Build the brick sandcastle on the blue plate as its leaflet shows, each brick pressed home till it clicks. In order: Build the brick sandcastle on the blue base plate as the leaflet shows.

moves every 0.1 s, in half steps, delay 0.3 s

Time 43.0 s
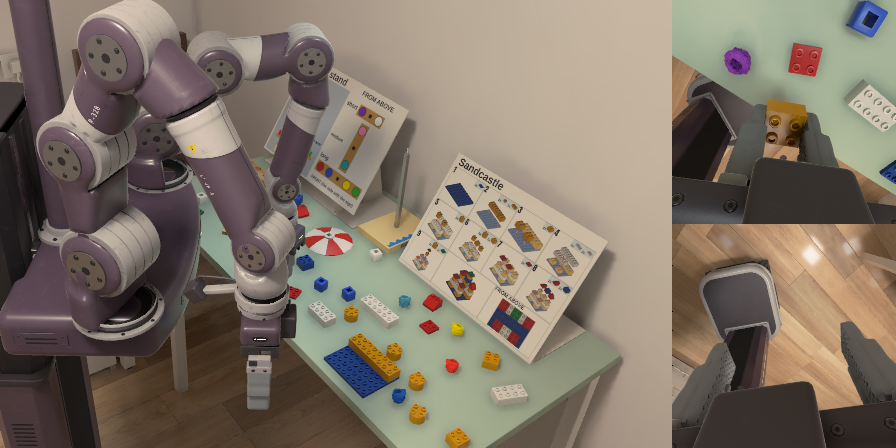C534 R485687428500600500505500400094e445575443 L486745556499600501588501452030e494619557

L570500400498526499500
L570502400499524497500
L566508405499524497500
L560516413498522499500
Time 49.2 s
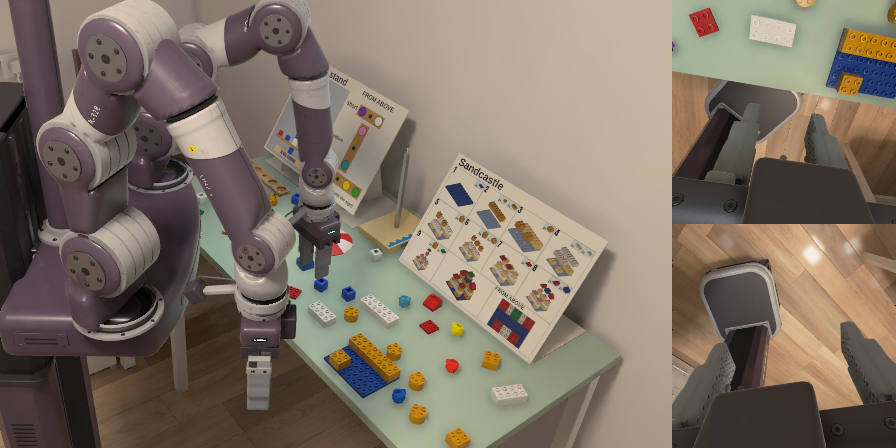C534 R485687428500600500505500400094e445575443 L501719536501600500560499420041e482597537

L444422578
L446424574
L450430570e404466507
L457440560e419478498
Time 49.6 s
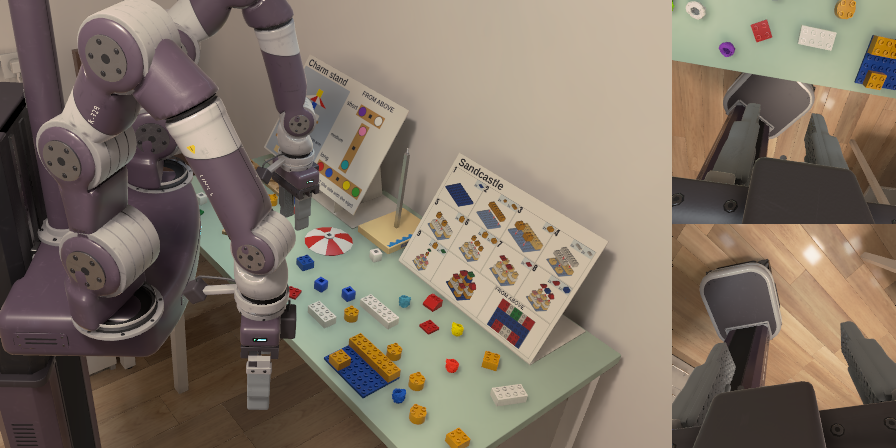C534 R485687428500600500505500400094e445575443 L489703552501600499560499420041e464583548

L466452546
L479472526
hold
hold
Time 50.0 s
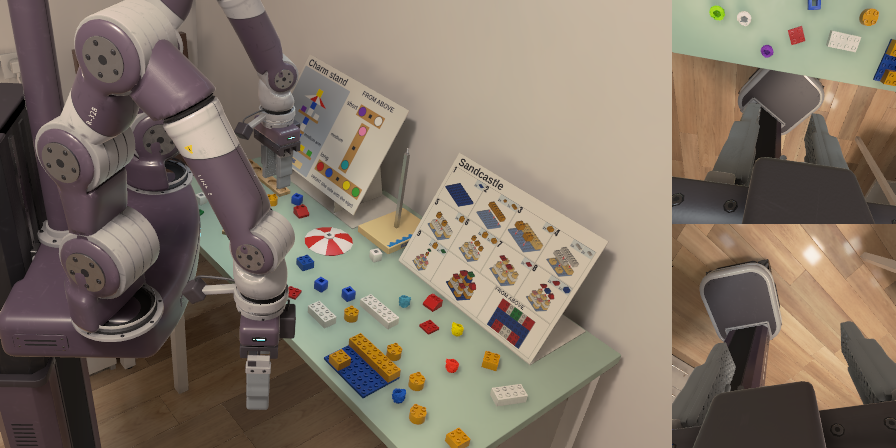C534 R485687428500600500505500400094e445576443 L480689566501600499560499420041e444575550

hold
L499498502
B500500501
B502499507
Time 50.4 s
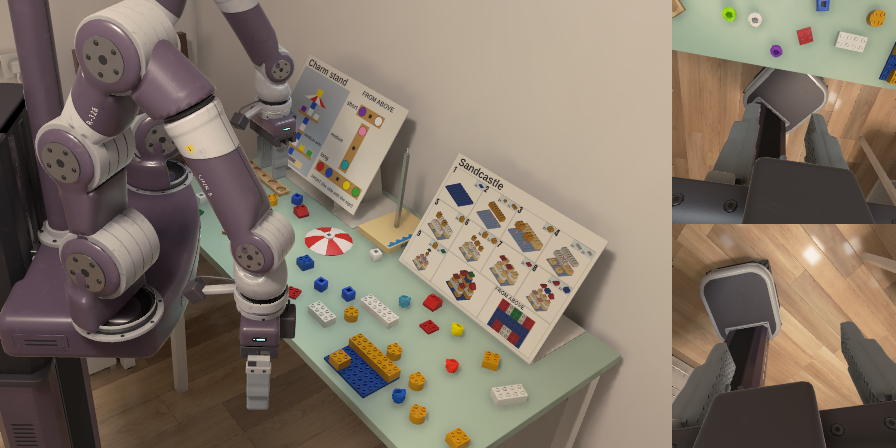C534 R485687428500600500505500400094e445576443 L478687568500600500560500420041e440574549

B506498519
B510496533
B513494545
B516493556
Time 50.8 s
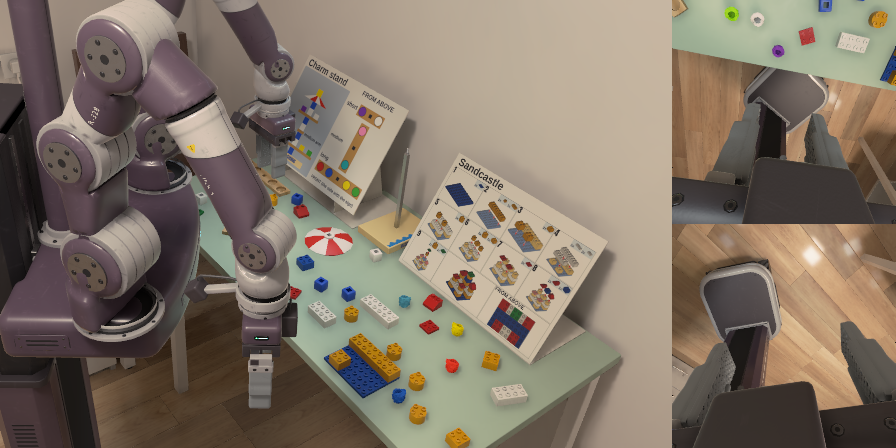C534 R486687429500600500507500400094e445576443 L477686569500600500561500421041e440574550

B519493565
L500500500 B521493571
B522492575
B522492576
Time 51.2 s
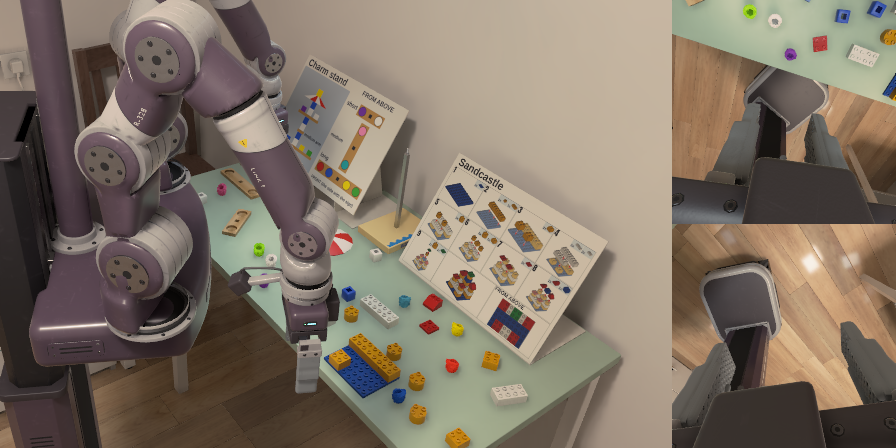C534 R501687438500600500521500402094e457576446 L473686575500600500572500431041e439574551

B521492573
B520492568
B518493561
B515494551
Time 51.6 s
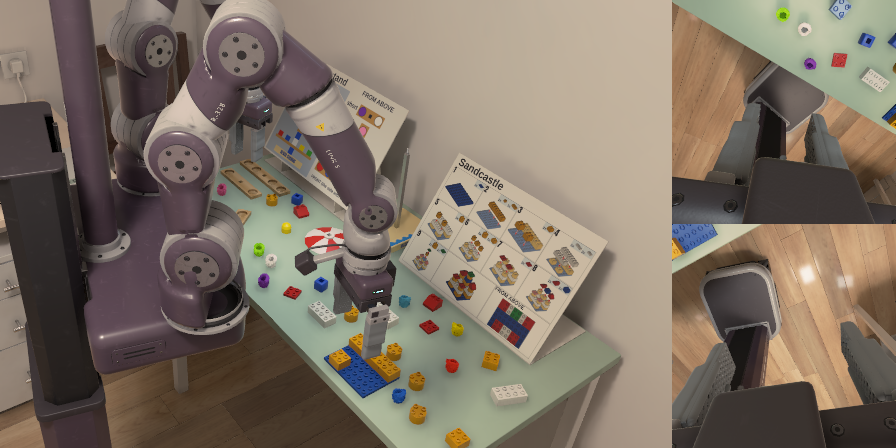C534 R522687456500600500542500409094e476576454 L463687583500600500586500449041e435574552

B511496539
B507497526
B504498513
hold
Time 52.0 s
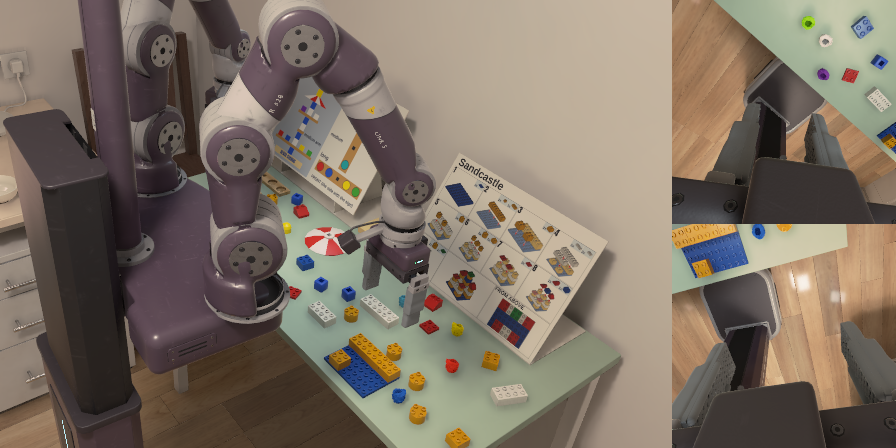C534 R534687473500600500557500418094e491576464 L455687588500600500593500464041e432574553

hold
hold
hold
hold
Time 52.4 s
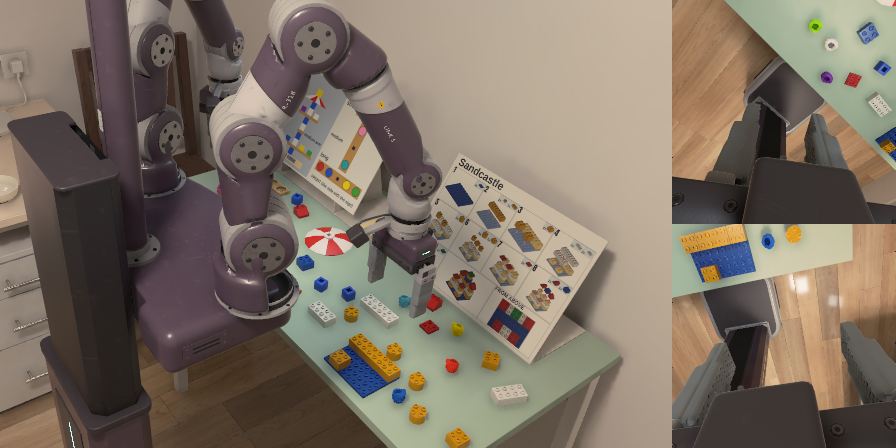C534 R536687477500600500560500420094e494576467 L453687589500600500595500467041e431574553

R517528492500500500460
R535558485500502500460
R549580481500502500464
R557588478500502500500
R557592476501502498500
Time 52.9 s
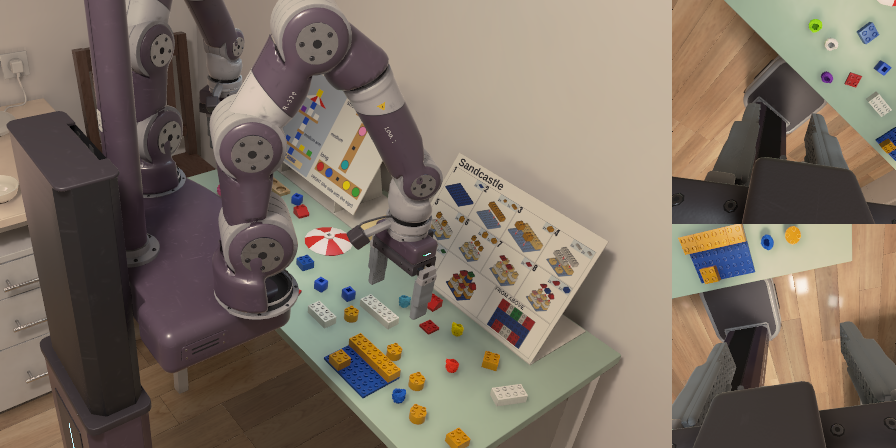C534 R537689476500600500560500420079e498577467 L453687589500600500594500467041e432574553

R557594476499504497500
R557594476
R557594478499502497500
R557594478501502498500
